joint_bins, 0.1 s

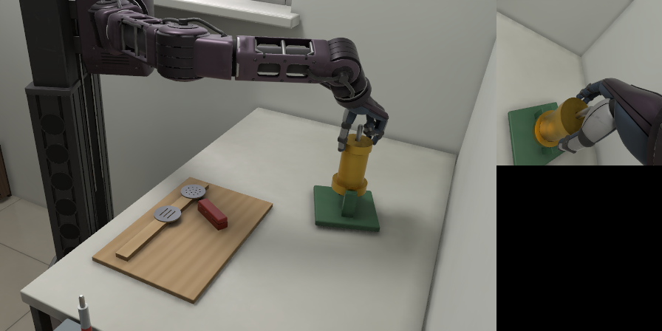R joints 99 60 -100 62 116 -59 -36, 584 -376 167, 0 0 -100, 84 54 0, 68, tips 13 -1 104, 20 79 105, 5 80 105, -8 34 55, -18 33 50. Torso joints 589. Base. Camera 335 -1200 569, 4 87 -49, 100 -1 6

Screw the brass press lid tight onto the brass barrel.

128 128 128 127 128 128 128 215 128 128 128 128 128 128 128 128 128 128 128 128 128 128 128 128 128 128 128
